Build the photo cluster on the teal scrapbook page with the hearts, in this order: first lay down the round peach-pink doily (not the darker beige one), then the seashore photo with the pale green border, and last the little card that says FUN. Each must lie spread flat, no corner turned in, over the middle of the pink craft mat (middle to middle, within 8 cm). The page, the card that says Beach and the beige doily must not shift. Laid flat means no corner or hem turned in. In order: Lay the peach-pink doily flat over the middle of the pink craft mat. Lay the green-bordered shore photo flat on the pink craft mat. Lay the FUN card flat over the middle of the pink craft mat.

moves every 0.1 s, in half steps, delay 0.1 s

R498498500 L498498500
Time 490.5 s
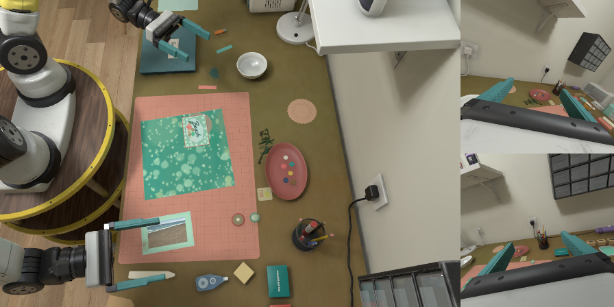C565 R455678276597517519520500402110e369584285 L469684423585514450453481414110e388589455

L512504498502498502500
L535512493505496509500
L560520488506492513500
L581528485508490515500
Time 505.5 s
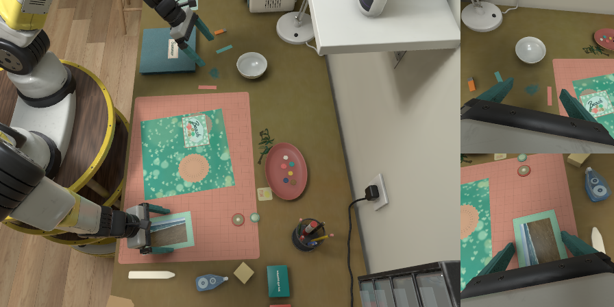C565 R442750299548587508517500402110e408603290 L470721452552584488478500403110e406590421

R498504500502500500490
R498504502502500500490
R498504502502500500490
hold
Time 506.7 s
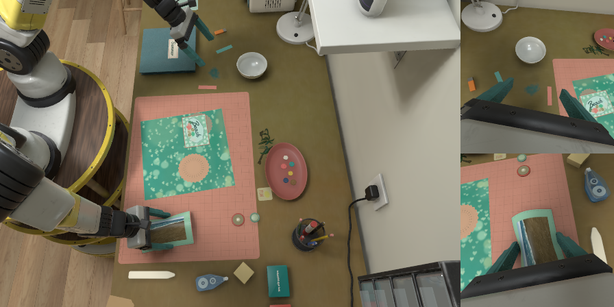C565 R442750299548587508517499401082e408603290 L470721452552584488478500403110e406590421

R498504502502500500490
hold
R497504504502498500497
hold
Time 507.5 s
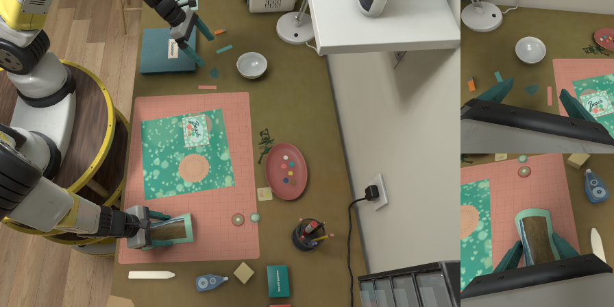C565 R442749299548587508518499402070e407603290 L470721452552584488478500403110e406590421

R496476501
R500470502
R500476500
R498488500
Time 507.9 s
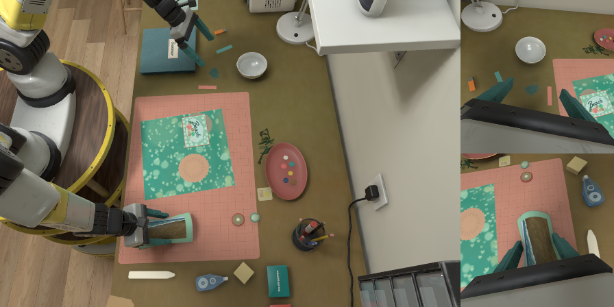C565 R442744299548587509518500402070e403598292 L470721452552584488478500403110e406590421

hold
hold
R508474503
R517446510
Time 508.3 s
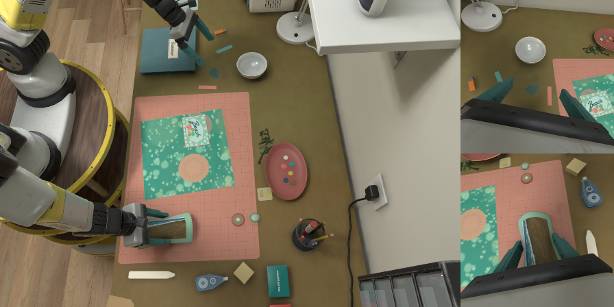C565 R442743299548587509518500402070e401596292 L470721452552584488478500403110e406590421

R528434534500502500500
R534436557
R540450578e494466574
R540466588500500498500e518478591
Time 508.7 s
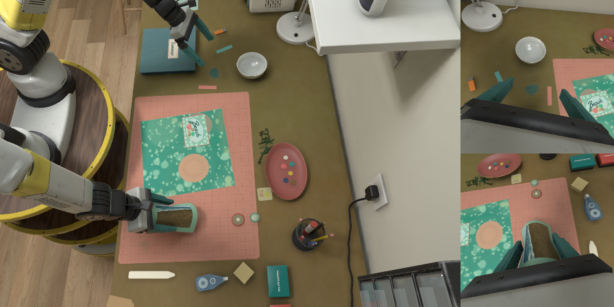C565 R449729308548587508517500401070e393586301 L470721452552584488478500403110e406590421

R541480595e530488601
R539488596e532496605
R539496598e531504611
R537502598500500498500e530512617
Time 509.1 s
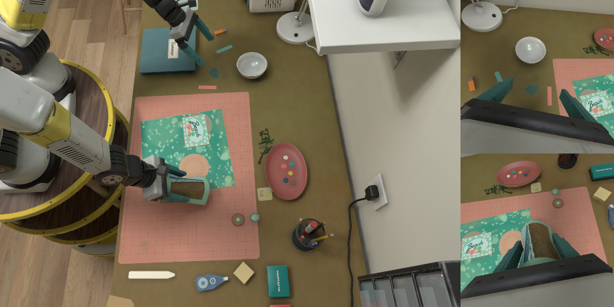C565 R458726329549587509517500401070e397582322 L470721452552584488478500403110e406590421

R533514597e529520623
R525526594e529532625
R507546580500502498500e532548630
R488566559e536566630
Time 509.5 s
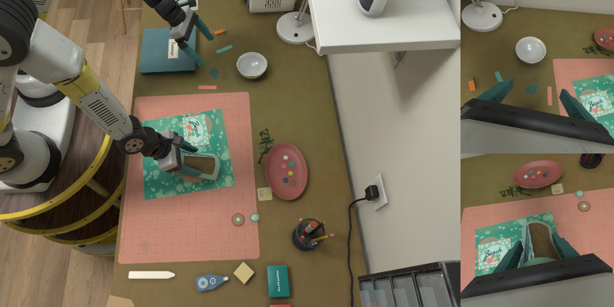C565 R464732352549587508516501401070e404589356 L470721452552584488478500403110e406590421

R474570531e535574614
R468562510e527572593
R472546500e518560571
R478530497500500498540e511546552
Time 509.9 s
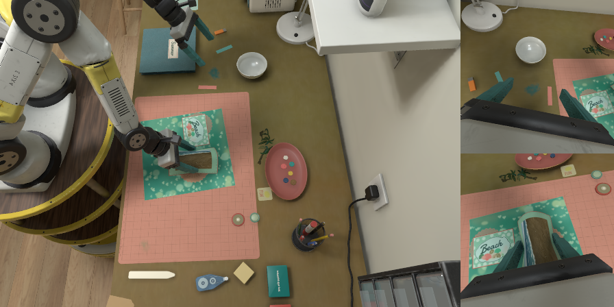C565 R459746356549587508516500401070e410604377 L470721453552584488478500403110e406590421

R488514498e506526527
hold
hold
hold
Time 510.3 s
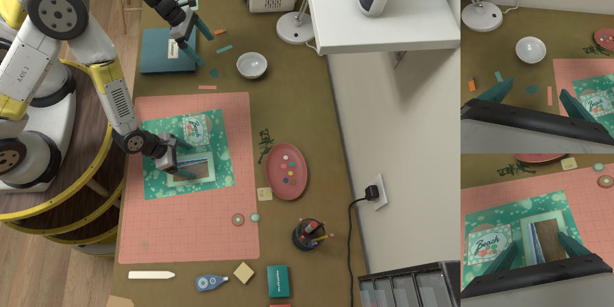C565 R458748356550586508516500401107e410607381 L470721452552584488478500403110e406590421

hold
hold
R498500498
hold
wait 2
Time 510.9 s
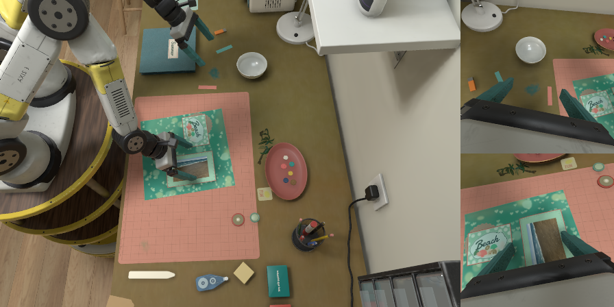C565 R458748356550586508516500401110e410608381 L470721452552584488478500403110e406590421

hold
R509476495e486484500
R522454489e476466486
R546450476500500498500
R572456464501502496460
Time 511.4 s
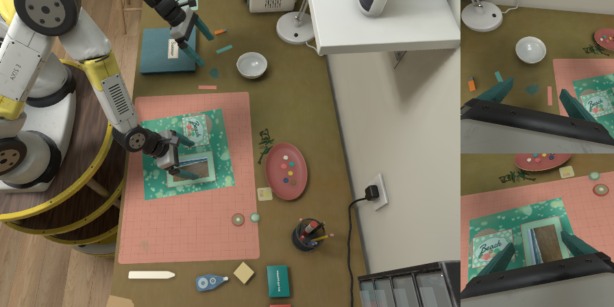C565 R461742355550586508516500401110e408604380 L470721453552584488478500403110e406590421

R585466457501502496460
R587476456501502496460
R589486456501502494460
R589494456501502492468
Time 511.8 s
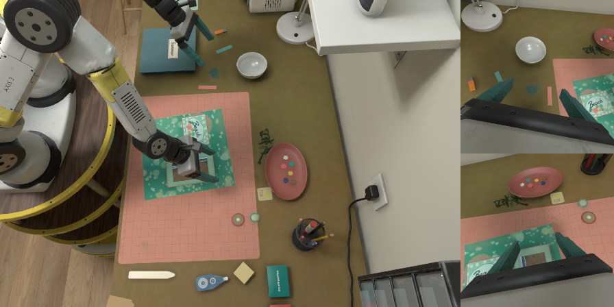C565 R483735345553584508514500401066e413600363 L470721452552584488478500403110e406590421

R589500458501502494500
R589506458501504494500
R589514458499504492500
R586522460
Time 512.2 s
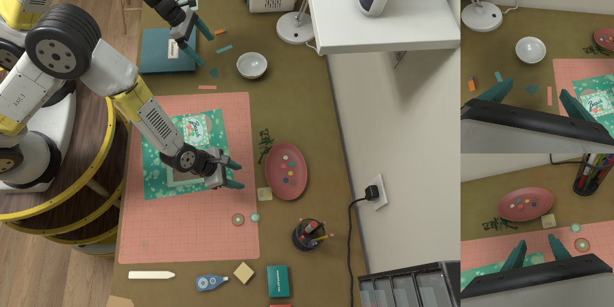C565 R504737335557582507512500401053e423607354 L470721452552584488478500403110e406590421

R577534466501502494500
R567542471501502494500
R543540484501500496500
R521532493501500496500
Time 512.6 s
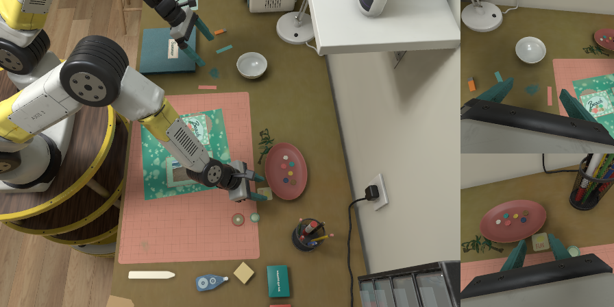C565 R518744329559580506511500401053e430616348 L470721452552584488478500403110e406590421

R506518499
hold
hold
hold
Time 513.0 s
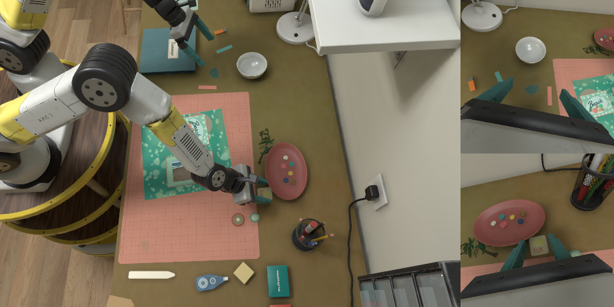C565 R520748329561579507511500401053e433622349 L470721452552584488478500403110e406590421

R498506498500502500500
R497514495500504500500
R496514497
R498508500
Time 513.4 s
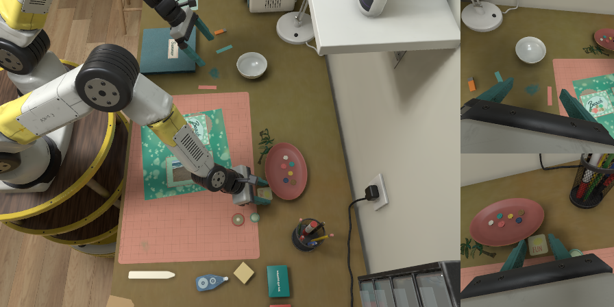C565 R519750329561579506509500400053e434623349 L470721452552584488478500403110e406590421

R498504500
hold
R498504500500500500489
hold
hold
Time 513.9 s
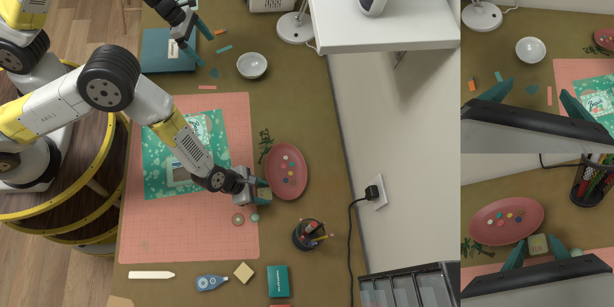C565 R519751329561579506510500400047e434624350 L470721452552584488478500403110e406590421

hold
R498500500
R492494499
R484490498
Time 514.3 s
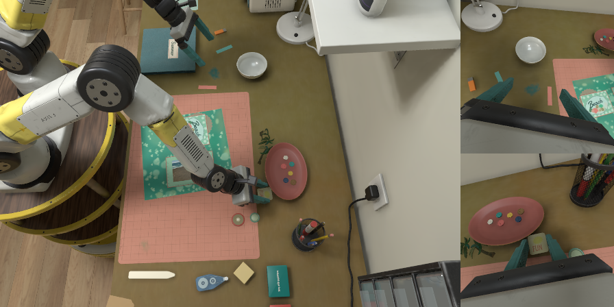C565 R519750329561579506509500400042e434623350 L470721452552584488478500403110e406590421

R480484499
R476478499
R474468498
R478468497
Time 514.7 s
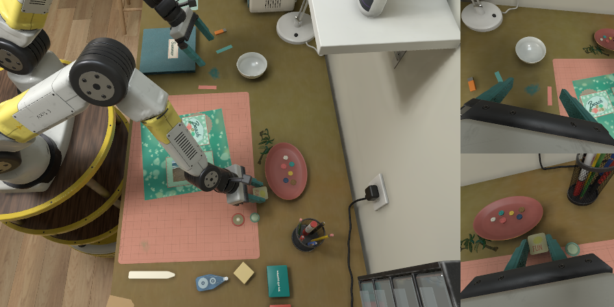C565 R514746328561579506509500400042e431618351 L470721452552584488478500403110e406590421

R488484498
R496496499
hold
hold
R476488511
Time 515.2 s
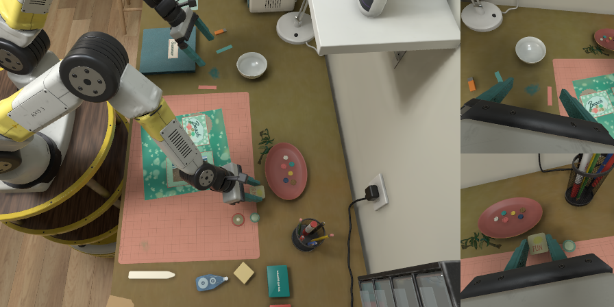C565 R513744328561579506509500400042e430616351 L470721452552584488478500403110e406590421

R454480524500498502500
R434476535499498504500
R418478539499498506500
R411482544499496506500
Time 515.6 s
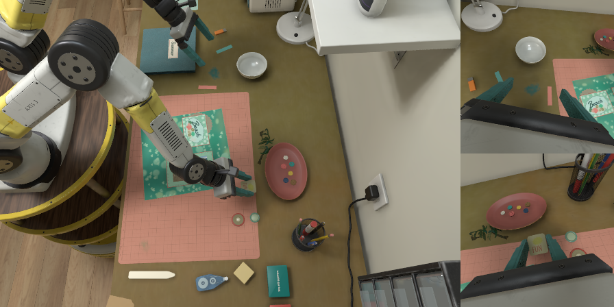C565 R504740333559580506510500401042e425610355 L470721452552584488478500403110e406590421

R409488546499496506500
R409496548501496508500
R409502546501496508500
R411512544499496506500
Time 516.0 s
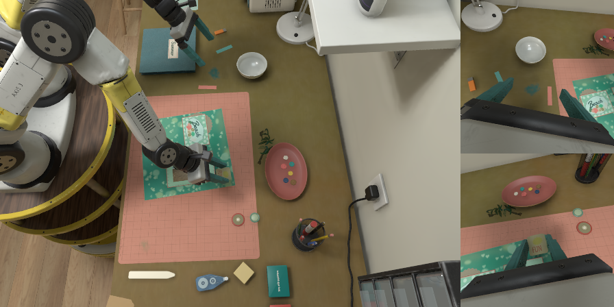C565 R484737343555583507513500401042e416602364 L470721452552584488478500403110e406590421

R415520543499498506500
R433532533499498504500
R450540523499498504500
R470538512
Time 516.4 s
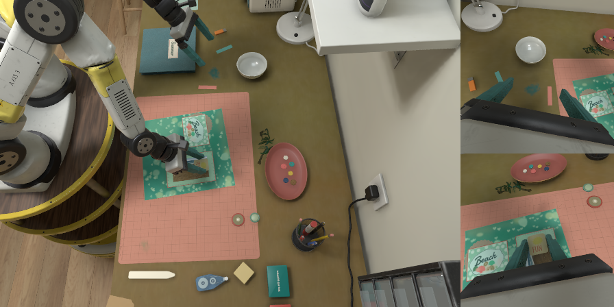C565 R465743352552585508515500401042e411606378 L470721452552584488478500403110e406590421

R487528504500500500510
R496514501
R498504500
R498500500
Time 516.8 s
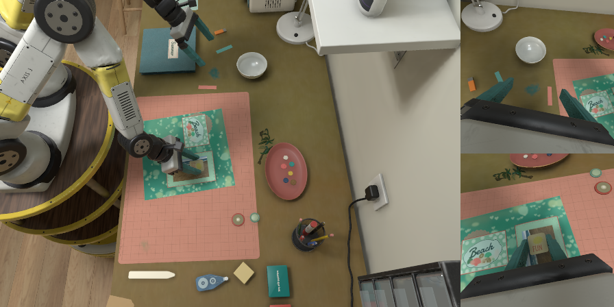C565 R462748354551586508515500401042e413610381 L470721452552584488478500403110e406590421

hold
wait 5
R498498498
hold
hold
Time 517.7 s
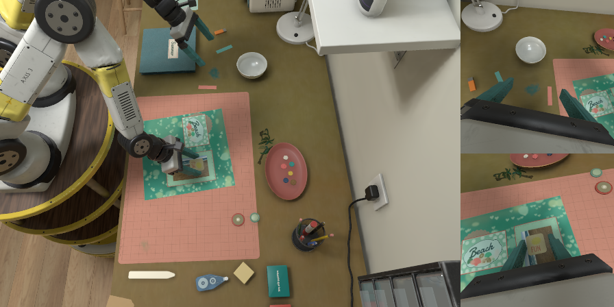C565 R462748353551586508516500401052e413610381 L470721452552584488478500403110e406590421

hold
R501474492
R502448484500502500500
R505434462500508500500
R510430441500514500540
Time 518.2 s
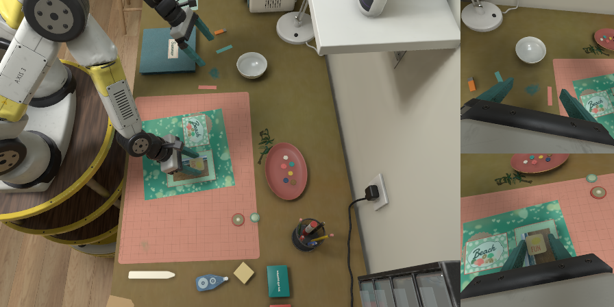C565 R463741351551586507514500401052e408600374 L470721452552584488478500403110e406590421

R517436424500518500540
R518446414500520498540
R519456408500520498540
R519464406500520498528
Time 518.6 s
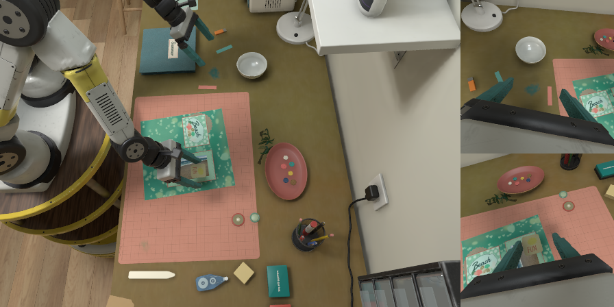C565 R467728334553585500500500400092e404590358 L470721452552584488478500403110e406590421

R521472404500522498500
R522478402500522500500
R520482400500520500500
R518486403498518498500
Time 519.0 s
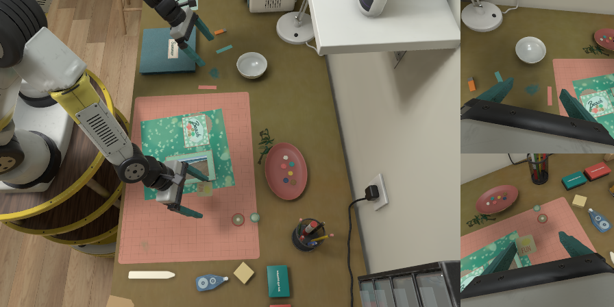C565 R472722312552585492484500401110e405587343 L470721452552584488478500403110e406590421

R515492423498516498500
R509496449500514498500
R504496472
hold
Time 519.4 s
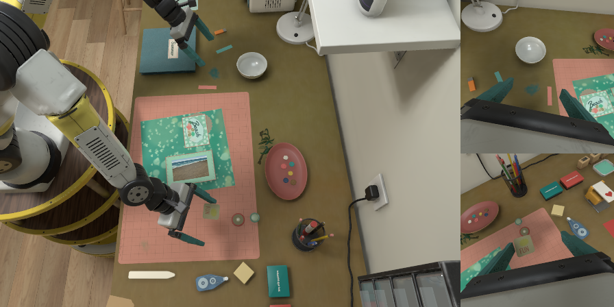C565 R476721298552584486474501403110e406588337 L470721452552584488478500403110e406590421

hold
hold
hold
R498500500
